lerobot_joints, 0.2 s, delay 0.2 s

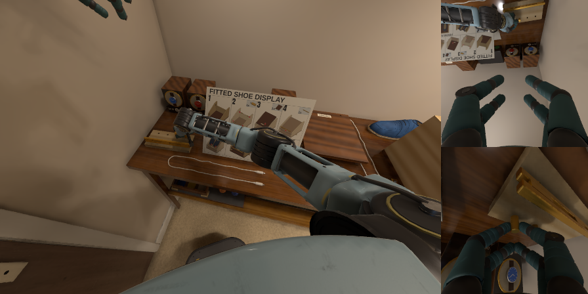R joints 60 3 -69 56 31 -61 -44, 663 6 50, 57 10 -82, -16 99 0, 8, tips 18 -11 130, 19 13 131, -19 6 128, -19 -6 128. L joints 132 20 -99 58 -62 81 95, 593 71 528, 46 -34 -82, 59 81 0, 33, tips 18 25 131, 19 -24 131, -19 -23 131, -19 24 131. Torso joints 753. Base. Camera 126 -21 591, 58 -17 -80, -29 -96 0
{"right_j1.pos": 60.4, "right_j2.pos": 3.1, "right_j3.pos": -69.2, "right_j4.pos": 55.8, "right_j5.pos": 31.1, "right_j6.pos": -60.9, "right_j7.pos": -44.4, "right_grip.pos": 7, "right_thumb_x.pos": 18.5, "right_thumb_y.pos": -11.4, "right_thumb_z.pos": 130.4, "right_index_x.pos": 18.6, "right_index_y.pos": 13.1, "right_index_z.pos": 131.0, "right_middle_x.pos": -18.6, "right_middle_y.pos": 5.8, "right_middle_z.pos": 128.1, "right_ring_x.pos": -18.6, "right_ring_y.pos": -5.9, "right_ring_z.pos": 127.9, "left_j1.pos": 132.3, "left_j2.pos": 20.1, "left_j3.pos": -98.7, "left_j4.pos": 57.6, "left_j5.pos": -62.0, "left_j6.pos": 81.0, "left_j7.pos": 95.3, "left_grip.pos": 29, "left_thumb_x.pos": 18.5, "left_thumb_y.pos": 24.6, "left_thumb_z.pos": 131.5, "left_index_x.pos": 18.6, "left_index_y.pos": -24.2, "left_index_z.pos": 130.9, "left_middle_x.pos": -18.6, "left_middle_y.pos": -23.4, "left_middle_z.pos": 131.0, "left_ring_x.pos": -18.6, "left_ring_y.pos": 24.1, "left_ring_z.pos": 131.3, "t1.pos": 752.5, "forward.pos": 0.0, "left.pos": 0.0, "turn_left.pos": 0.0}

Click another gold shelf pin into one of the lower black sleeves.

{"right_j1.pos": 61.3, "right_j2.pos": 4.1, "right_j3.pos": -68.4, "right_j4.pos": 58.6, "right_j5.pos": 32.0, "right_j6.pos": -63.1, "right_j7.pos": -44.7, "right_grip.pos": 0, "right_thumb_x.pos": 18.5, "right_thumb_y.pos": 19.8, "right_thumb_z.pos": 108.9, "right_index_x.pos": 18.6, "right_index_y.pos": -31.2, "right_index_z.pos": 93.7, "right_middle_x.pos": -18.6, "right_middle_y.pos": -30.1, "right_middle_z.pos": 96.4, "right_ring_x.pos": -18.6, "right_ring_y.pos": 29.8, "right_ring_z.pos": 96.7, "left_j1.pos": 130.6, "left_j2.pos": 22.5, "left_j3.pos": -99.6, "left_j4.pos": 63.0, "left_j5.pos": -63.3, "left_j6.pos": 77.5, "left_j7.pos": 97.2, "left_grip.pos": 29, "left_thumb_x.pos": 18.5, "left_thumb_y.pos": 24.5, "left_thumb_z.pos": 131.5, "left_index_x.pos": 18.6, "left_index_y.pos": -24.1, "left_index_z.pos": 131.0, "left_middle_x.pos": -18.6, "left_middle_y.pos": -23.8, "left_middle_z.pos": 131.0, "left_ring_x.pos": -18.6, "left_ring_y.pos": 24.2, "left_ring_z.pos": 131.3, "t1.pos": 752.5, "forward.pos": 0.0, "left.pos": 0.0, "turn_left.pos": 0.0}
